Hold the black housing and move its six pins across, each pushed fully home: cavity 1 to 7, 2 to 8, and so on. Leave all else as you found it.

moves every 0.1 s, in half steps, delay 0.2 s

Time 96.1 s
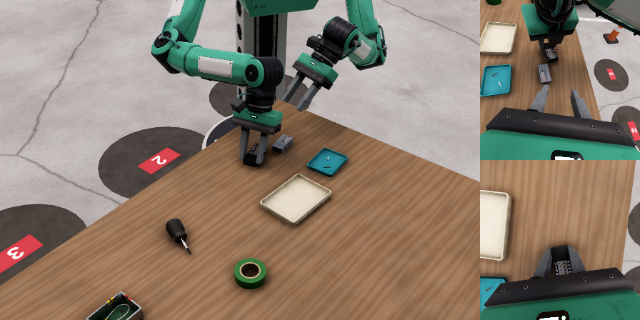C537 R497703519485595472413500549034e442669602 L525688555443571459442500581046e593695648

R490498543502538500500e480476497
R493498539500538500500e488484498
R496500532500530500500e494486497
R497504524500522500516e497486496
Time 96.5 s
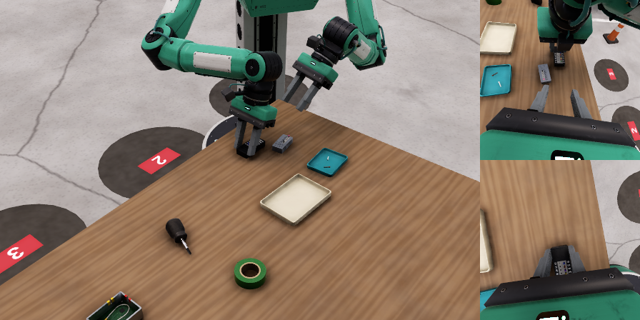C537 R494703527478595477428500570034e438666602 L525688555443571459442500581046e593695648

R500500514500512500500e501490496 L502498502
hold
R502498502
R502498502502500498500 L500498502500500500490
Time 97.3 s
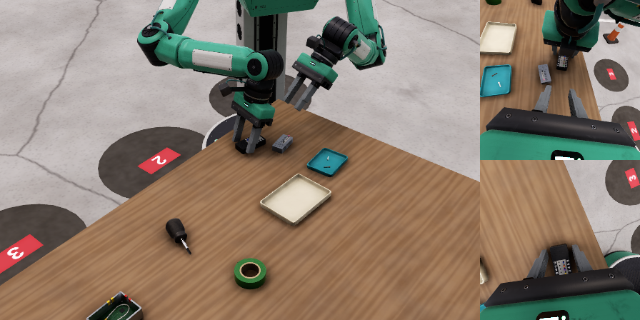C537 R494704532480597486442500581050e435663602 L524688554443571459442500581036e591694647

R502496502522500471500 L451514472500500502500
R502496502520500468500 L451514470
R499498504520500468500 L453512472
R499500504522500469500 L457510476e468472484
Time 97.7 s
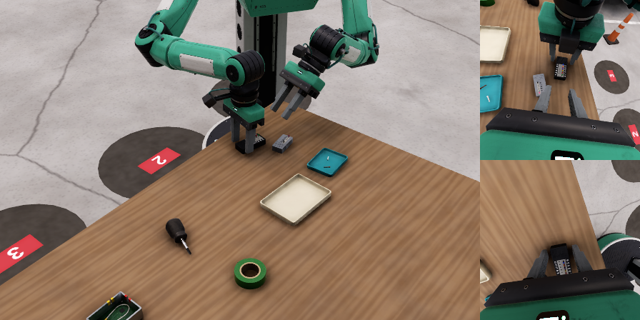C537 R493703532500600501442499581050e435664602 L515691548442571460442500582036e585691645

R502502502520500472500 L466510482e475476487
R504502502515500478500 L478506485
R503500504507500489500
L498496502
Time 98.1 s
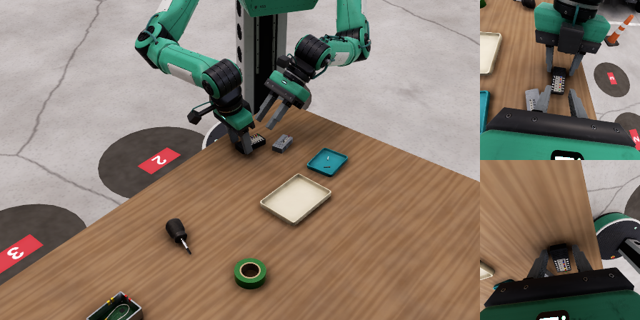C537 R493704532525595518442500581050e435666603 L505695542442571460442499582036e577685641

R502496502500500500500
hold
hold
R500496500500498500460 L500504502500500500490
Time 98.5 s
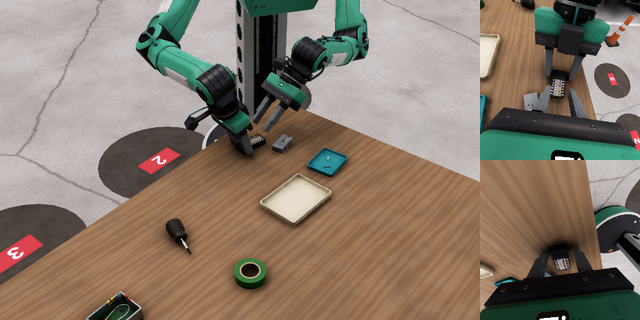C537 R493704532528594520442500581050e435666603 L504695541442571459442500582036e577685641

R498494498500496500460 L498508500
R500496500500496500460 L498510500
R500498502500498500490 L498510500498498500500
R500504502500500500490 L498508502
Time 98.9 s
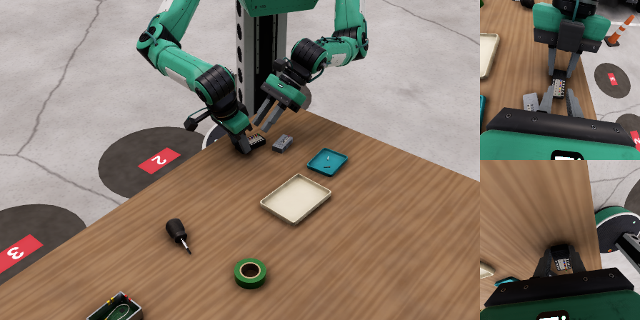C537 R493704531527594521440500580034e436666602 L503696541442571460442499582026e576685641

R502510502500500500490 L496508501500498500500
R502516502 L496510499
R502522502 L498510500500498500500
L500506500
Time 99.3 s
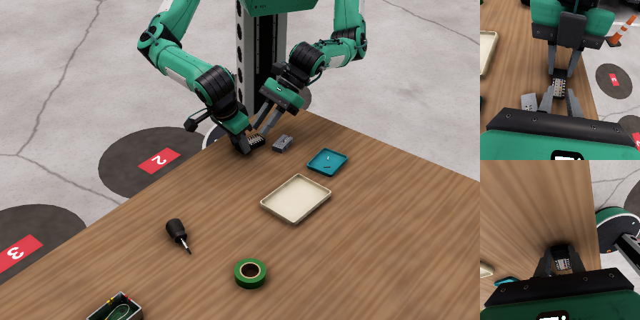C537 R493704531527594521440500580034e436665602 L502698540443571458441500581026e575686642

hold
L500500498
hold
hold
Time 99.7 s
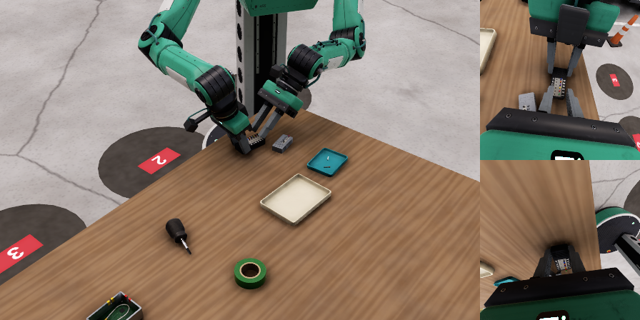C537 R493704531527594521440500580034e437665602 L502700540443571458441500580026e575686642

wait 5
L500500498500500500496
L498500498500498500492
hold
hold
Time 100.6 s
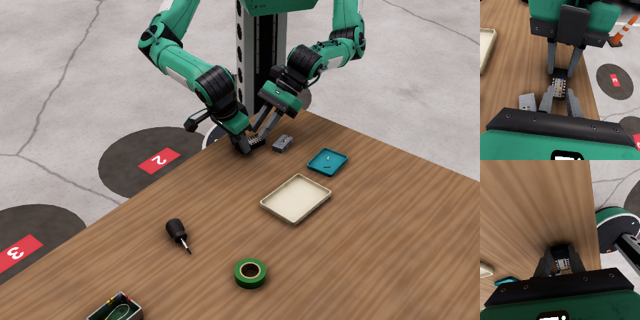C537 R493704531527594521440500580034e437665602 L502700540443571457440500580018e574686642

hold
L502500500500500500482
hold
hold
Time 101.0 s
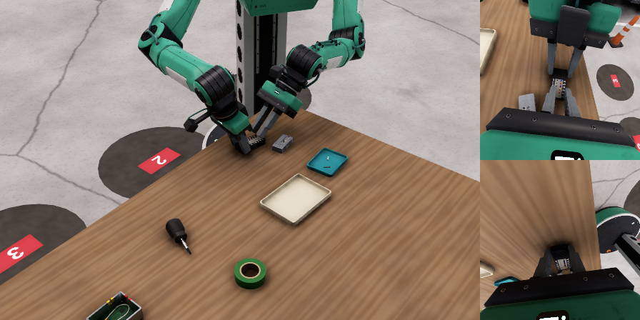C537 R493704531528594521440500580034e437665602 L502700540443571457440500580002e574686642

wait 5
L500494500500500500506
L500488500
L500480500
L502478498
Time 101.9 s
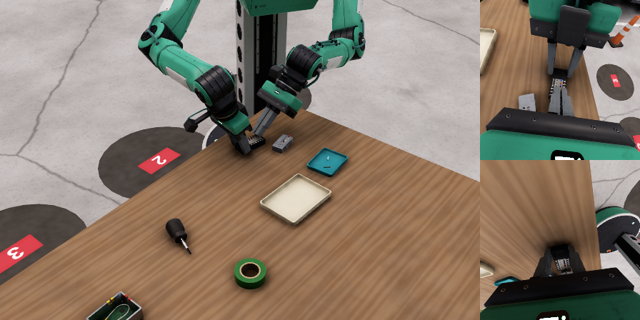C537 R493704531528594521440500580034e437665602 L502699540444571458440500580002e574686642

L504486497500500500500
L507500493
L507502493
L507502493
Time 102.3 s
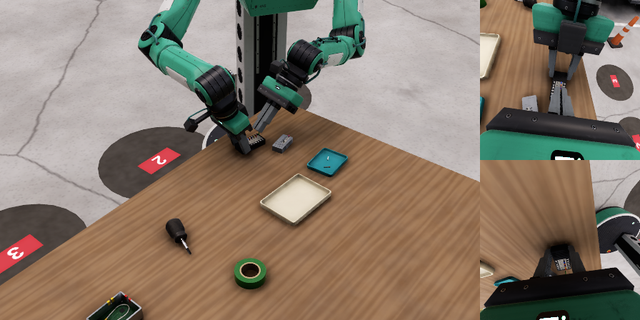C537 R493704531527594521440500580034e437665602 L502696539444571458440500580002e574684641

hold
hold
hold
L500504500
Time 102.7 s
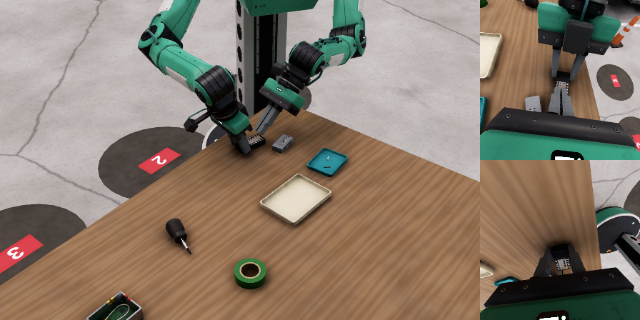C537 R493704531528594521440500580034e437665602 L503697538444571458440500580002e574683641

L500506500
L502508500
L502506500
hold
hold
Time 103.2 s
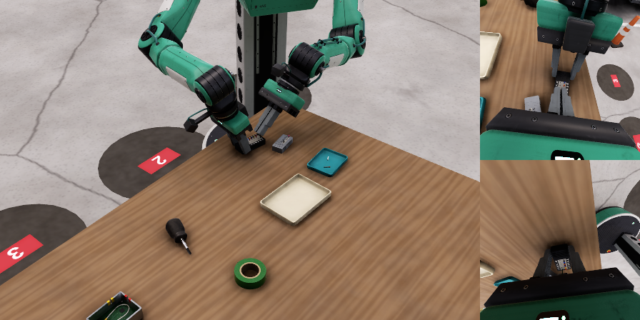C537 R493704531527594521440500580034e437665602 L503698538444571458440500580002e574684641

L502502500
hold
L502502500500500500505
L502506500
L502510500
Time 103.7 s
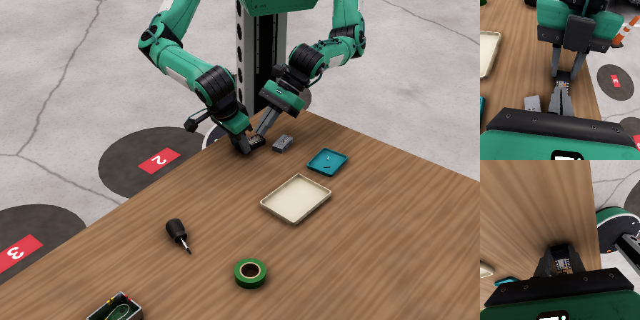C537 R493704531527594521440500580034e437665602 L503698538443571457440500580002e574684641

L502514500
L502516500
L502516500
hold
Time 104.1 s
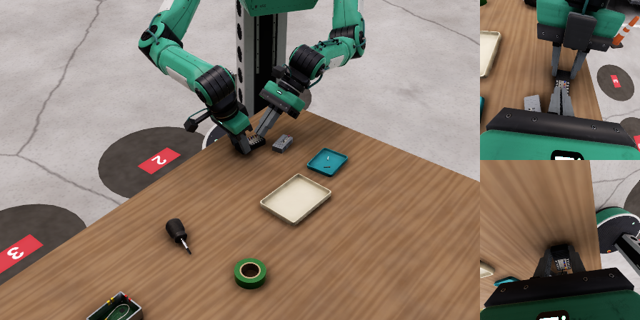C537 R493704531527594521440500580034e437665602 L503699538443570457440500580002e574685641

hold
L502502500
L502500500
hold
L500498500
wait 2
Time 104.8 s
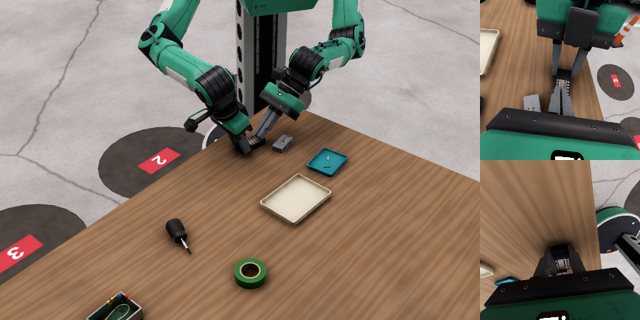C537 R493704531528594521440500580034e437665602 L503700538444571458440500580002e574685641

L502500500500500500524
hold
hold
L500500500
L494500503
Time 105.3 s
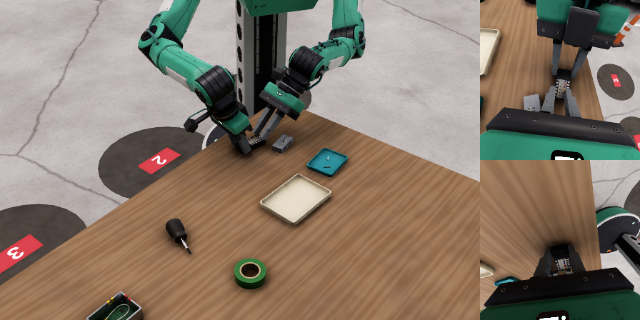C537 R493704531528594521440500580034e437665602 L503700538444571458440500580026e574685641

L487500504
L487500504
L492500503
hold
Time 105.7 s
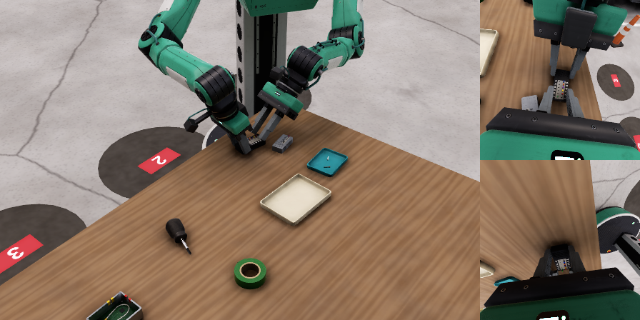C537 R493704531528594521440500580034e437665602 L501700538444571458440500580026e573685641

L500500502
hold
hold
L502498502500500500474
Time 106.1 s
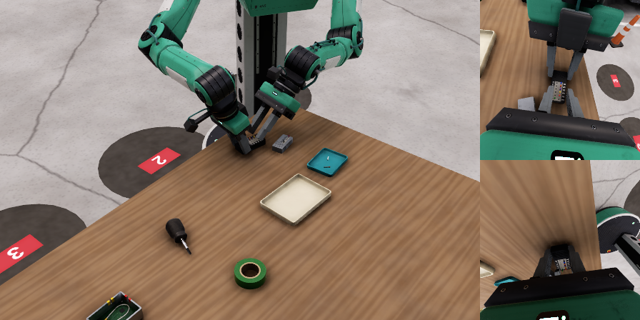C537 R493704531528594521440500580034e437665602 L500700539444571458440500580026e572685642

hold
hold
hold
hold
L500494500
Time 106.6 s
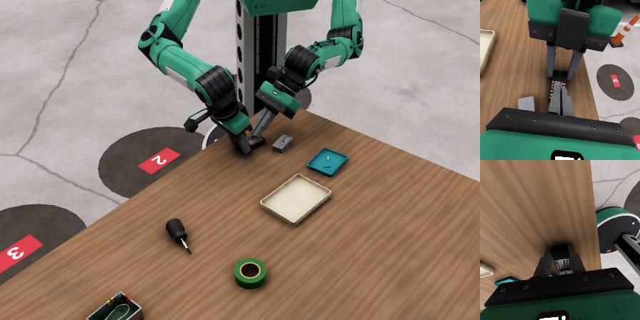C537 R493704531528594521440500580034e437665602 L501700539444571458440500580001e573685642

L502488500500500500506
L502482500e507490493
L502480500
L504486497
L507496493
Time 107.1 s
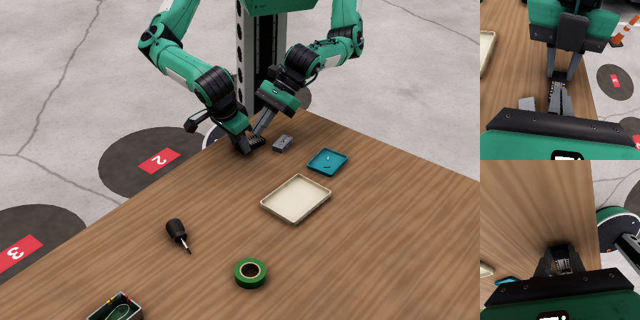C537 R493704531528594521440500580034e437665602 L500698539444571458440500580002e573684641

L507502491
L507504493
hold
hold
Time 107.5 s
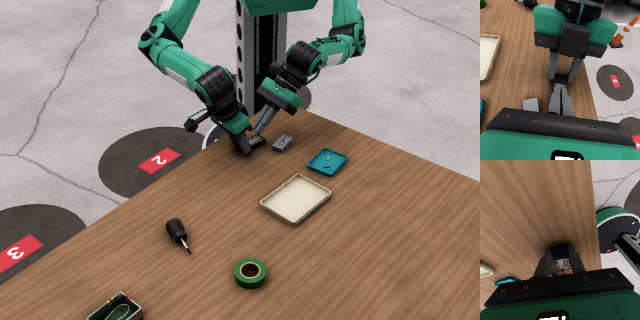C537 R493704531528594521440500580034e437665602 L502697537444571458440500580002e573682640

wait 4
L502502502
hold
L500500500
hold
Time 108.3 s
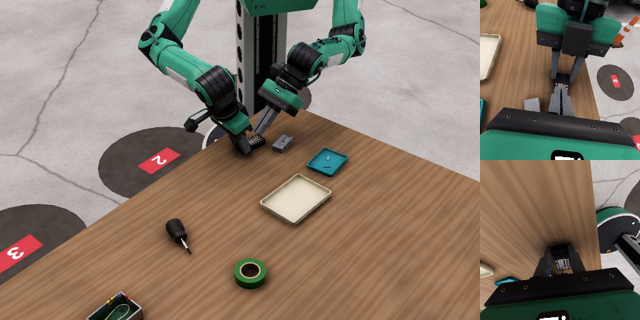C537 R493704531528594521440500580034e437665602 L502697537444571458440500580002e574683640

hold
L502502500
L502504500
L502506500
L500506502
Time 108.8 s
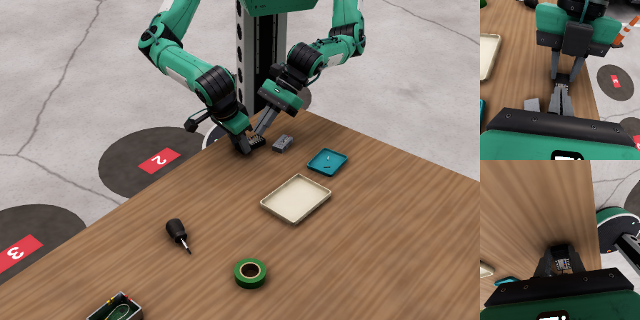C537 R493704531528594521440500580034e437665602 L502698537444571458440500580002e573683640

hold
L502504500
hold
hold
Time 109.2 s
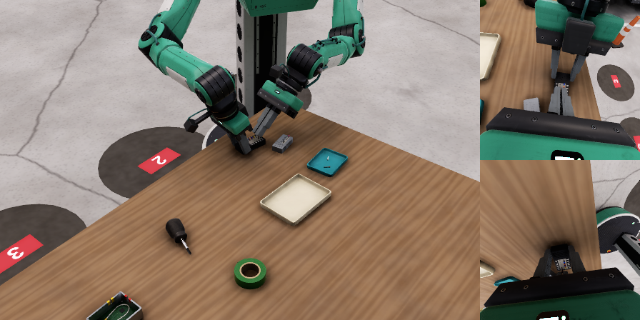C537 R493704531528594521440500580034e437665602 L502698537444571457440500580002e573683640

L502506500500500500505
L502510500
L502514500
L502516500
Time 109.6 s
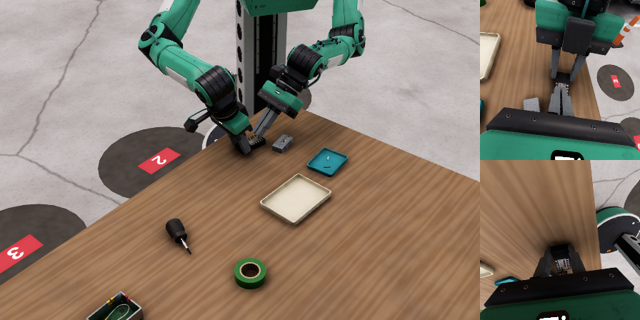C537 R493704531528594521440500580034e437665602 L502699537443570457440500580002e574683641

hold
L500508500
hold
hold
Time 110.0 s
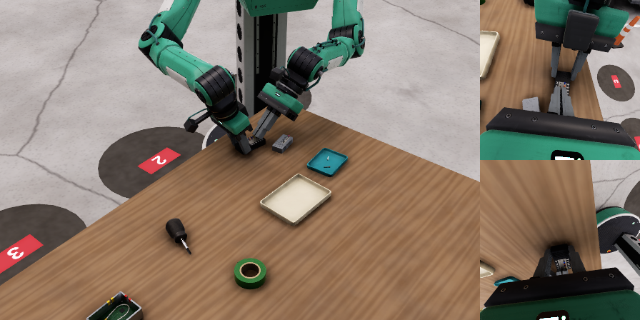C537 R493704531528594521440500580034e437665602 L502700537443570457440500580002e573684641

L502504500
L502500500
hold
hold
hold
L500502500500500500524
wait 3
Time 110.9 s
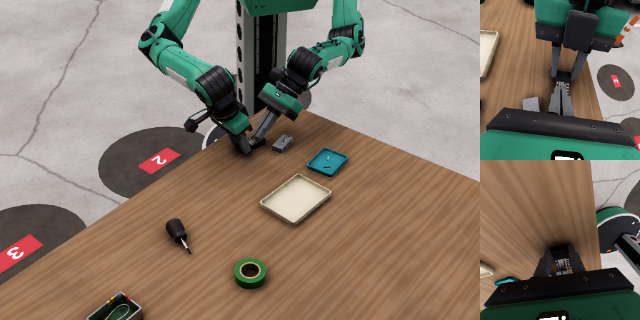C537 R493704531528594521440500580034e437665602 L502700537443571458440500580021e573684641

L494498503
L487498504
L487498504
L492498503
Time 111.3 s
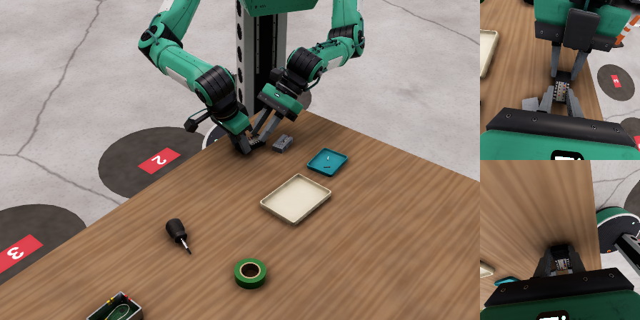C537 R493704531528594521440500580034e437665602 L501700538443571458440500580026e572684641

hold
hold
hold
L500500500500500500474
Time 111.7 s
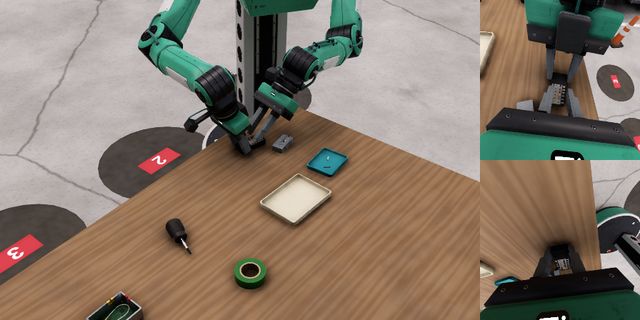C537 R493704531528594521440500580034e437665602 L499700538444571457440500580026e572684641

hold
hold
L500500502
hold
hold
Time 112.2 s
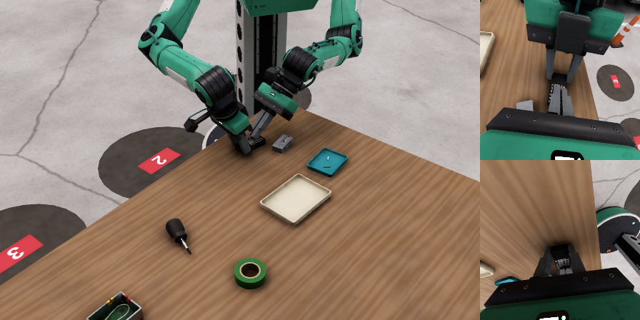C537 R493704531528594521440500580034e437665602 L499700538444571457440500580001e572684641

L500494502500500500506
R499522504500502502500 L500488500
L500482500
L502480500
L504488499
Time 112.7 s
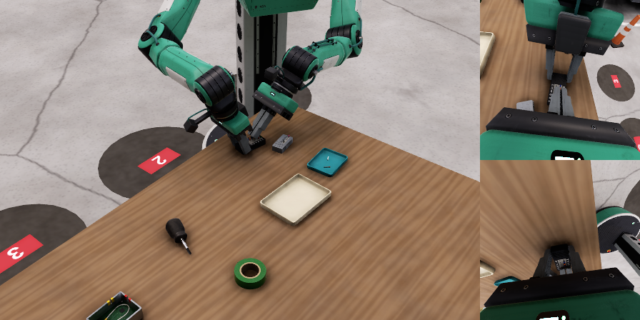C537 R493704531528594521440500580034e436666602 L499699538444571458440500580002e571683640

R499522504500500502500 L507498493
L507502491
L507502495
L504502497
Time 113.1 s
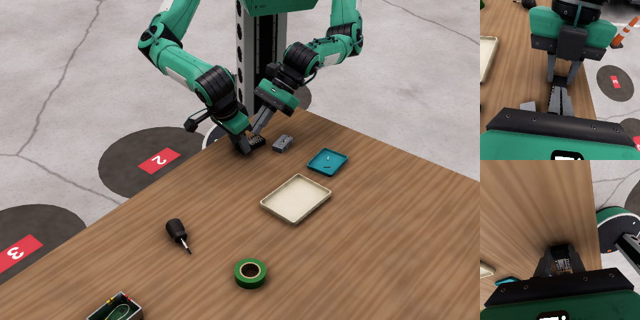C537 R493704531528594521440500580034e436666602 L500697537444571457440500580002e572681640

hold
hold
hold
L502502502
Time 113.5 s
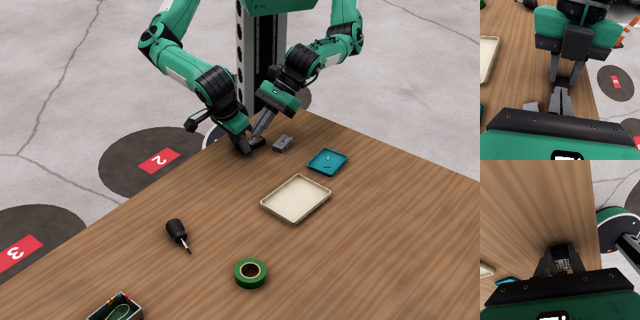C537 R493704531528594521440500580034e436666602 L500697536444571457440500580002e572681640

L502506502
L502506500
L500506500
hold
hold
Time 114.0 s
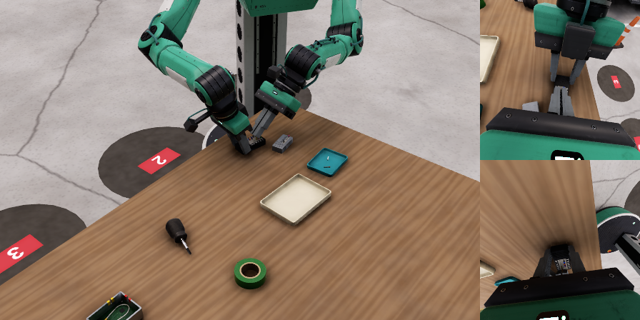C537 R493704531528594521440500580034e436666602 L500698536444571457440501580002e572682640

hold
L500506500502500502505
L502510500
L502514500
L502516500
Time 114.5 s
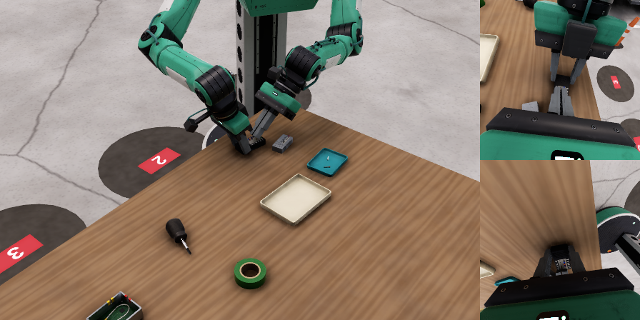C537 R493704531528594521440500580034e437666602 L500699536443570457440500580002e572682640

hold
L500508502
hold
hold
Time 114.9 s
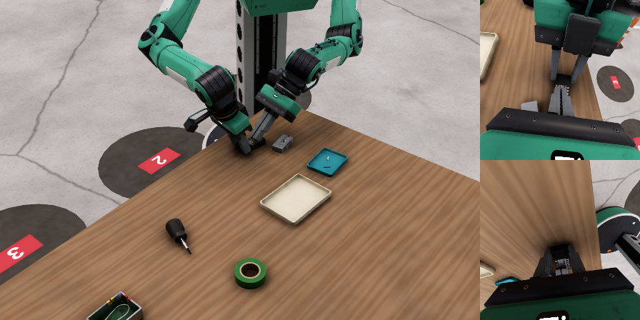C537 R493704531528594521440500580034e437666602 L500700536443570457440500580002e571683640

L500504502
L500500502
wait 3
L502500502500502500524
hold
L502502500
L500500500
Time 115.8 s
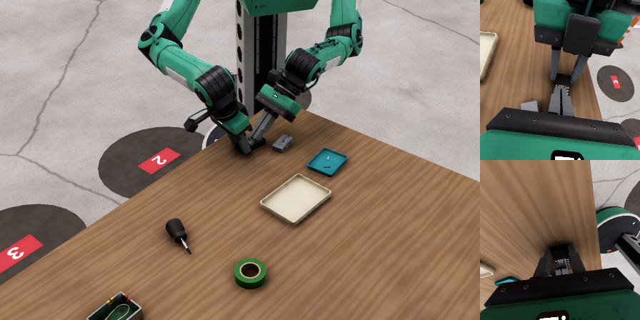C537 R493704531528594521440500580034e436666602 L500700536443570458440500580021e571683640

L494498501e503490494
L488496502e505486493
L489498505e505488493
L492498503e505492495
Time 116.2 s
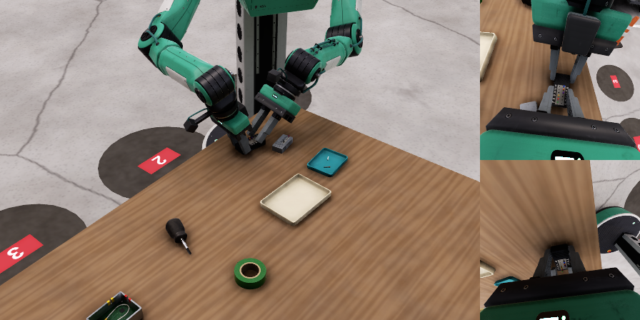C537 R493704531528594521440500580034e436665602 L499700536443570458440500580026e572681640

L496498501e502494496
hold
hold
L502500500500498500474
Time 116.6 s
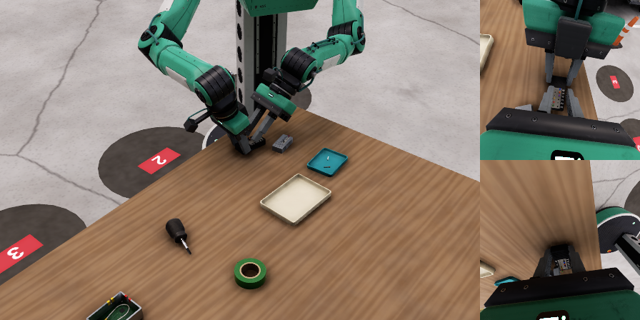C537 R493704531528594521440500580034e436665602 L497700537443570458440500580026e573680639

hold
hold
hold
hold
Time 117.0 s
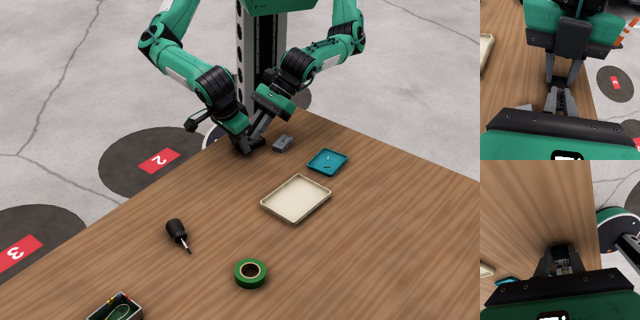C537 R493704531528594521440500580034e436665602 L497700537443570457440500580002e573681639

L500494500
L500488500500500498506
L500482502
L502482500
L504488497
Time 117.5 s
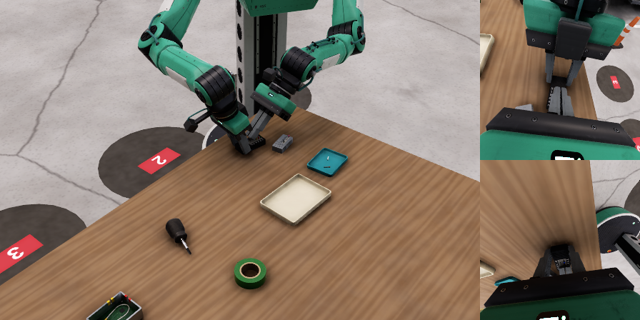C537 R493704531528594521440500580034e436665602 L497699537444571458440500580002e573680639

L507496493
L507500493
L507504495
L502502496
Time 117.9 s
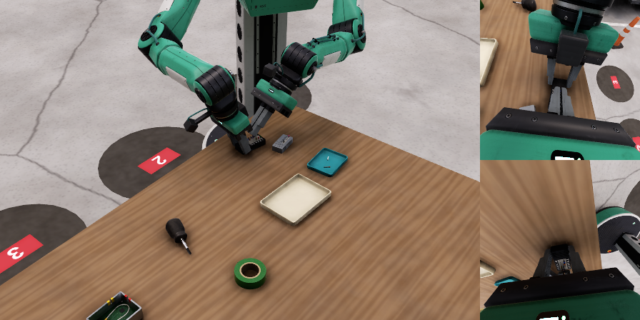C537 R493704531528594520440500580034e436665602 L498697536444571458440500580002e573678638

hold
hold
hold
L502504502
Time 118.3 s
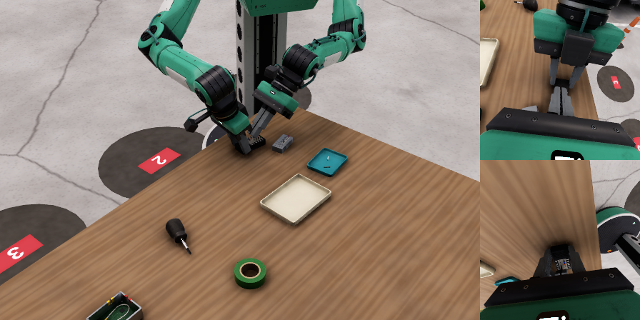C537 R493704531528594520440500580034e436665602 L499697535444571457440500580002e573678638

L502506500
L502506500500500502500
L502506500
hold
hold
